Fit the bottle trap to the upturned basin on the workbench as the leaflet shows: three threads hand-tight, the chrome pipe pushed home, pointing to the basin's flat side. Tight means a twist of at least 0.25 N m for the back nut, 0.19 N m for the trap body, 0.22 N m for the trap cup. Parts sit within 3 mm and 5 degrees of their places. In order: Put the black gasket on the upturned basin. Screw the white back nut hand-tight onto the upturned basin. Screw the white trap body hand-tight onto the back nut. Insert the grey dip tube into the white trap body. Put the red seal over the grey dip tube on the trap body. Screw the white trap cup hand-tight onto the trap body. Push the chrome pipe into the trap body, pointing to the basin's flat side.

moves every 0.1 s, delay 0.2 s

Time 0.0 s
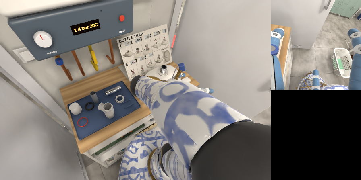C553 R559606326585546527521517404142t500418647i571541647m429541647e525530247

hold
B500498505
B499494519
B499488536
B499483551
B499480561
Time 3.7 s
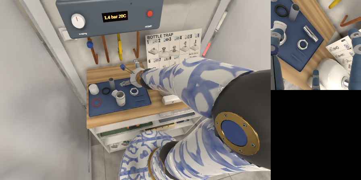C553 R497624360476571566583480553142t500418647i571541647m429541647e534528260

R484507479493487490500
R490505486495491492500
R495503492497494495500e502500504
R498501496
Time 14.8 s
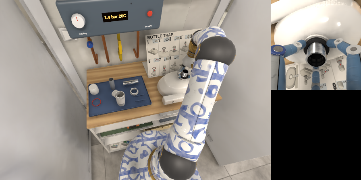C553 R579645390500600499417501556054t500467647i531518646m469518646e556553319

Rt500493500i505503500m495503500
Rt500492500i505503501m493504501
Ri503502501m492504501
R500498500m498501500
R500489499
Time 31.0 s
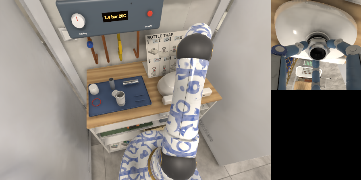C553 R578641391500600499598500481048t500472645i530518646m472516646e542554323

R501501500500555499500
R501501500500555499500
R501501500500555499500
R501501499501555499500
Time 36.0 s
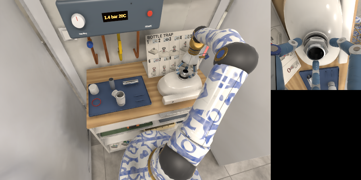C553 R578641391500600499464499407068t500458646i536521646m464521646e569555314

hold
hold
Rt500502500i498499500m502499500
Rt500505500i496497500m504498500
hold
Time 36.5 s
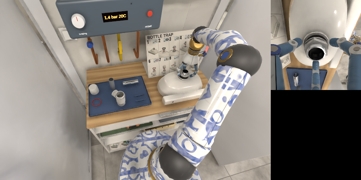C553 R578641391500600499483499402068t500458646i536521646m464521646e571556314

Rt500505500i496497500m504498500
Rt500505500i496498500m504498500
Rt500505500i496498500m504498500
Rt500504500i496498500m504498500
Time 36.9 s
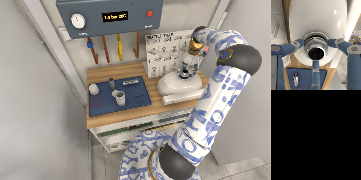C553 R578641391500600499482499402058t500463646i532518646m468519646e571556314

Rt500504500i496498500m504498500
Rt500500501i500500501m500500501
Rt500508498i490494497m510494497
Rt500516494i480488491m520488491
Rt500522491i472484486m527484486
R500499500500503500500i474485487
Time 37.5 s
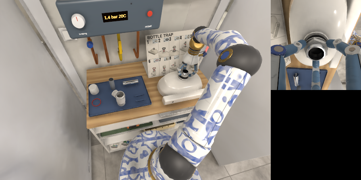C553 R578641391500600499482499402050t500468647i529517647m471516647e571556314

R500499500500521500500
R500499499501541500500
R499499499501551500500
R499499500500553499500
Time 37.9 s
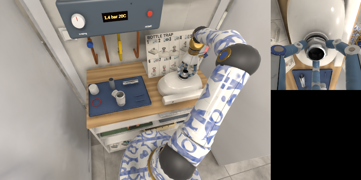C553 R578641391500600499462499407047t500469646i528516646m473516646e571556314

R499499500500553499500
R499499500501552500500
R500499500501552500500
R499499500500553499500
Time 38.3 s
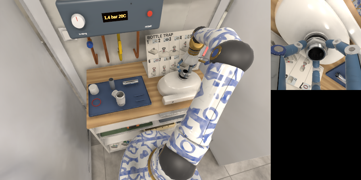C553 R578641391500600499408500461047t500469646i528515646m473516646e566554315

R499499500500553499500
R499499500501552500500
R500499500501552500500
R500499500501552499500
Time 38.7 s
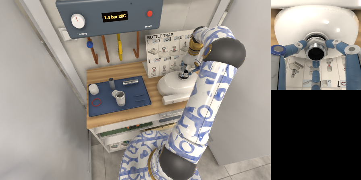C553 R578641391500600499407501537047t500469646i528515646m473516646e561553317

R499499500500552499500
R499499500501552499500
R499499500501553499500
R500499500501553499500
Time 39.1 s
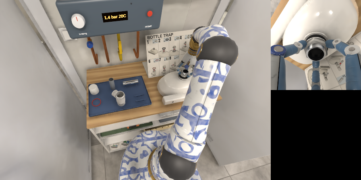C553 R578642391500600498460502592047t500469646i528515646m473516646e556553318

R500499500501552499500
R500499500501552499500i474487488m525485488
R500499500501552499500
R500499500500552499500
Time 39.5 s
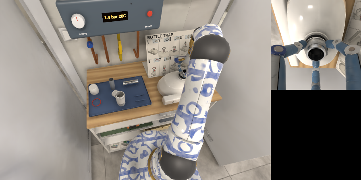C553 R578642391500600499537501593047t500469646i528516646m473516646e552553320

R500499500500553499500
R500499500501553499500
R500499500501552498500
R500499500500553498500
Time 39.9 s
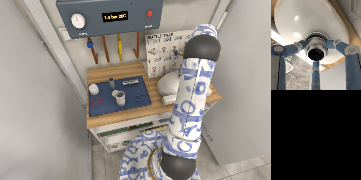C553 R578642391499600499592501540047t500469646i528516646m472516646e547553322

R500499500500552499500
R500500500501552499500
R500499499501553498500
R500499499500552499500
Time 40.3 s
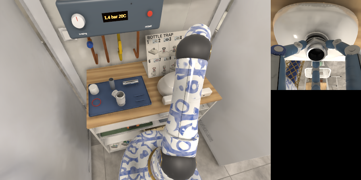C553 R578642391499600499593500464047t500469646i528516646m472516646e543554324

R500500499500552499500
R500499499500553499500
R500499499500552499500
R500500499500552499500
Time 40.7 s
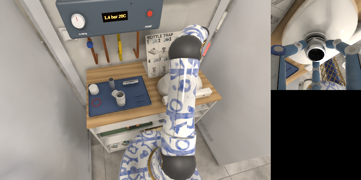C553 R578642391500600499541499409047t500469646i528516646m473516646e538556326

R500499499500553498500
R500499499500550498500
R500499499500531499500
hold
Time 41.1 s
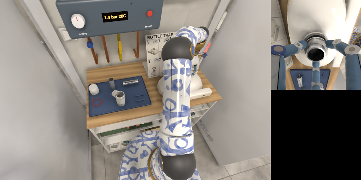C553 R579642391500600499465499406047t500469646i528516646m473516646e534559328

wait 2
Rt500511496i486493495m513492495
R499499499500499500500t500501500i499500500m501500500
R499499499500498500500t500499500i501500500m499500500
R499499499500497500500t500499500i501501500m499501500
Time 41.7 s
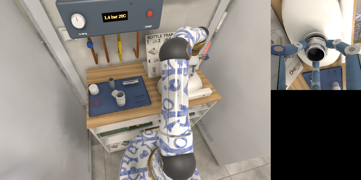C553 R579642391500600499449499414048t500468646i528516646m472516646e532560329

R500500500500495500500t500499500i501501500m499501500
R500500500500490500500t500499500i502502500m498502500
R500500500499473501500t500492500i506504500m493505500
R500500500499455501500t500491500i506504500
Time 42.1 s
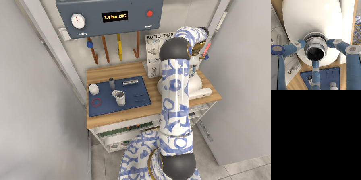C553 R579642391500600499454499411053t500466647i530517646m470517646e532559329

R500500500500446501500m495503500
R500499499500445501500t500498500i502501500
R500499500499446501500
R500500500499446501500t500501500
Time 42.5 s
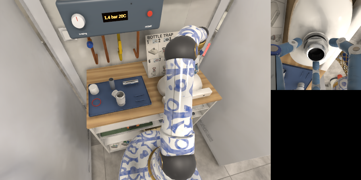C553 R578642391500600499518499402068t500457647i536521646m464521646e535557327

R500500500499444501500
R500499500500444501500
R500499500500445501500
R500500500499446501500
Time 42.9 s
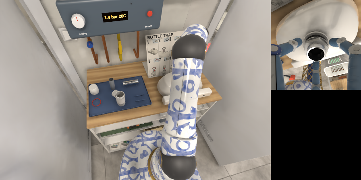C553 R578642391501600499584499447068t500458647i536521646m464521646e540555325

R500500500499446501500
R500500500499446501500
R500499500499445501500
R500499500499445501500
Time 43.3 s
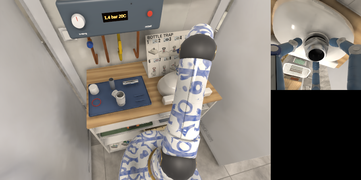C553 R578642391501600499597500524068t500458647i536521646m464521646e545554322

R500500500499444501500
R500500500499445502500
R500500500499446501500
R500500500499445501500
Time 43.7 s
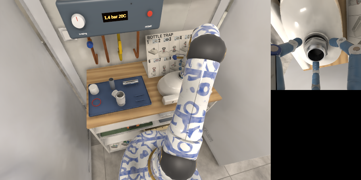C553 R578642391501600499548501588068t500458647i536521646m464521646e550553320

R500500500499445501500
R501500500500446501500
R500500500500445501500
R499499499499445501500
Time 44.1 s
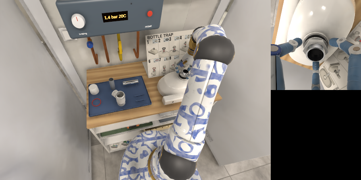C553 R578642391500600499469501595068t500458647i536521646m464521646e554553319

R499500500499445501500
R500500500499446501500
R501500500500445501500
R500500500500445501500
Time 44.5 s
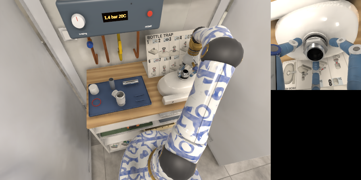C553 R578642391500600499409501542068t500458647i536521646m464521646e559553317

R500500500500445500500
R500499500500445500500
R500499500499445501500
R500500500499445501500
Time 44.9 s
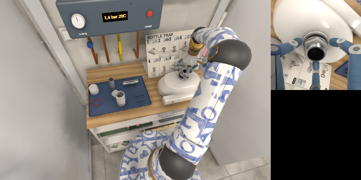C553 R578642391500600499404500472068t500458647i536521646m464521646e564554315

R500500500500445500500
R500500499500449500500
R500500500500469501500
R500500500500488501500
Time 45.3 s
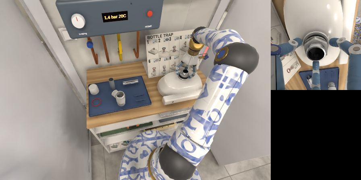C553 R578642391501600499464499407068t500458647i536521646m464521646e569555314

hold
hold
Rt500503500i498499500m502499500
Rt500505500i496498500m504498500
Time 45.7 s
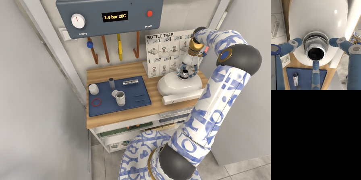C553 R578642391500600499483499401068t500458647i536521646m464521646e571556313

R500500500t500505500
Rt500505500i496498500m504498500
Rt500505500i496498500m504498500
Rt500505500i496498500m504498500
Rt500505500i496498500m504498500
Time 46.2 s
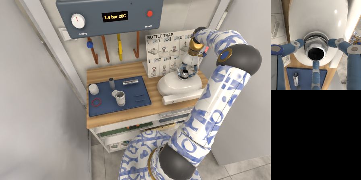C553 R578642391500600499483499402059t500463647i532519646m467519646e571556313

Rt500501500i496498500m504498500
Ri501500500m504497500
Rt500502500i499499500m500499500
Rt500511497i489493497m510494497
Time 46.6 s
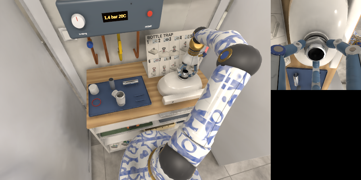C553 R578642391500600499482499402052t500467647i530518647m471517646e571556313

Rt500519493i478487491m519489491
R500500500500504500500t500524490i472484486m527485486
R500500500500522499500m526485487
R500499500500541499500
R500499499500550499500t500522491
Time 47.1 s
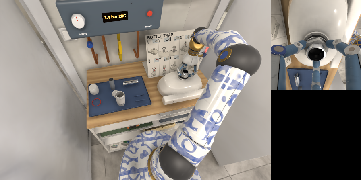C553 R578642391500600499476499403047t500469646i528516646m474516646e571556314

R500499499501552500500
R500499499501552500500
R500499499500552499500
R499499500500553499500
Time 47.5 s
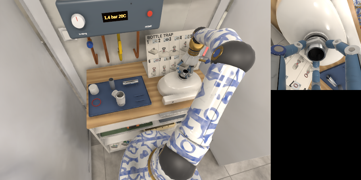C553 R578642391500600499417499444047t500469646i528516646m473516646e566554315

R499499499500553499500
R499499499501553500500
R499499500501552499500
R499499500500552499500
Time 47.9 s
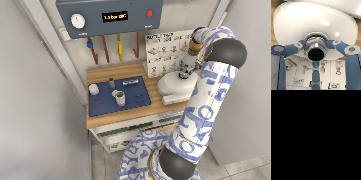C553 R578642391500600499402500519047t500469646i527516646m473516646e561553316

R499499500500552500500
R499499500501553500500
R499499500501553499500
R499499500500552499500
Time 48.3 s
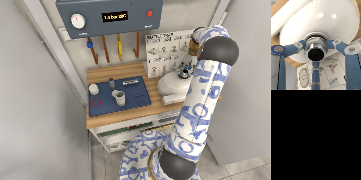C553 R578642391500600499444501583047t500469646i527516646m473516646e557553318

R499499500500552499500
R499499500501552499500
R499499500501552499500
R499499500501552499500
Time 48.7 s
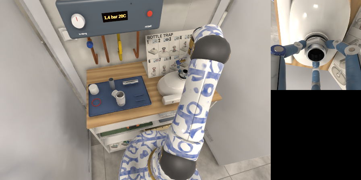C553 R578642391500600498518502598047t500469646i527517646m473516646e552553320

R499499500501552499500
R499499500501552499500e493501503
R499499501501553499500
R500499501501553499500i475483487m526485487
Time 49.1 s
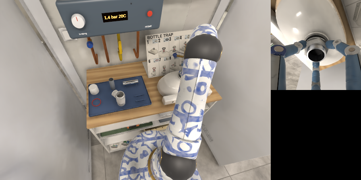C553 R578642391500600499576501565047t500469646i527517646m473516646e548553321

R500499500501552499500
R500499500500552499500
R500500500500552499500
R500499500501552498500
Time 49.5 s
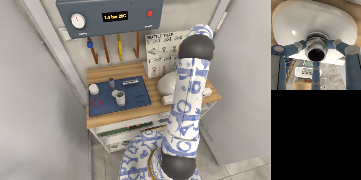C553 R578642391500600499598500483047t500469646i528517646m473516646e544554323

R500499500501552498500
R500499500500552499500
R500499500500553499500
R500499500501552498500
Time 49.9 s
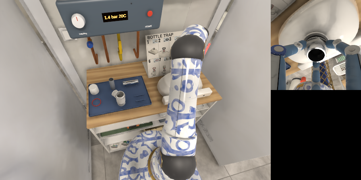C553 R578642391500600499558499419047t500469646i528516646m474516646e539555325

R500500500501552498500
R500500499500552499500
R500499499500549499500
R500499499500531499500
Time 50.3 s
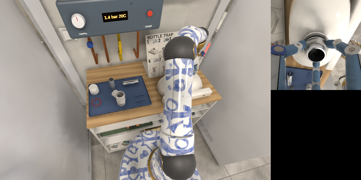C553 R578642391500600499484499401047t500469646i528516646m474516646e535558327

R500499499500511500500
R500499499500502500500i473485487
hold
hold
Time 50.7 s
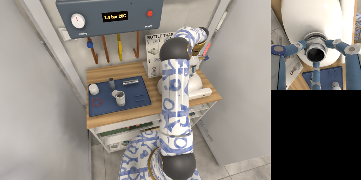C553 R578642391500600499449499414047t500469646i528516646m474516646e532560329

Rt500517494i479488491m519488491
R500499499500498500500t500506499i493496498m507496498
Rt500499500i501500500m500501500
R499500500500498500500t500499500i501500500m499501500
R499500500499495500500t500499500i502501500m499501500
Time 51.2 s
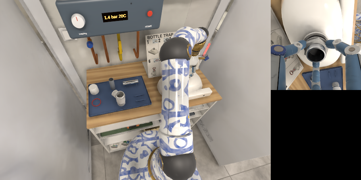C553 R578642391500600499449499414047t500469646i528516646m473516646e532559328

R500500500499489500500t500498500i502501500m499501500
R500500500500473500500t500495500i505502500m495503500
R500500499500455501500t500491499i506503500m493504500
R500500499499446501500t500493500
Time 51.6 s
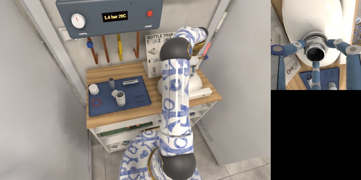C553 R578642391500600498457499410053t500466647i530518646m471517646e533559329

R501499500499445501500t500497500m496502500
R500499501499446501500
R500500500500446501500
R500500500500446501500
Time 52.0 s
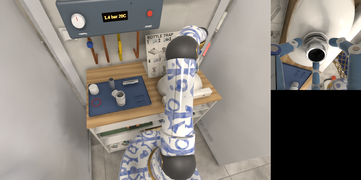C553 R578642391500600499528498404067t500458647i536520646m465520646e537557326

R500499500499445501500
R500499500499444501500
R500500500499445502500
R500500499499445501500
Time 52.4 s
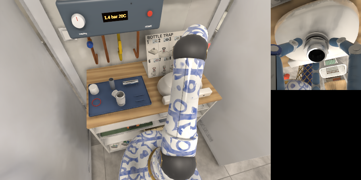C553 R578642391501600499589499455067t500458647i536521646m464521646e542555324

R500500500499445501500
R500499500499446501500
R501499500500446501500
R500500500500445501500
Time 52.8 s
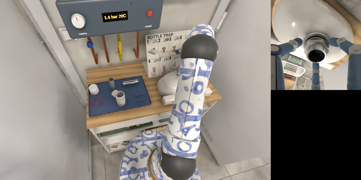C553 R578642391500600499594500535067t500458647i536521646m464521646e546553322

R500500500499445501500
R500500500499446501500
R500500500499446501500
R500500499499445501500
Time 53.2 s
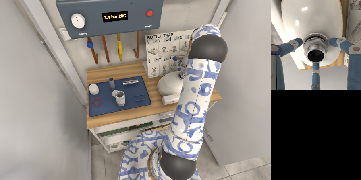C553 R578642391501600499539501592067t500458647i536521646m464521646e551553320

R500500500499445501500
R500500500499445501500
R500500500499445501500
R500500500500445501500
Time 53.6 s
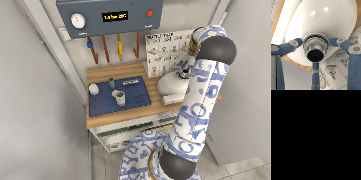C553 R578642391500600499459501591067t500458647i536521646m464521646e556553318

R500500500500446501500
R500499500500445501500
R500499500500446500500
R500500500500446500500
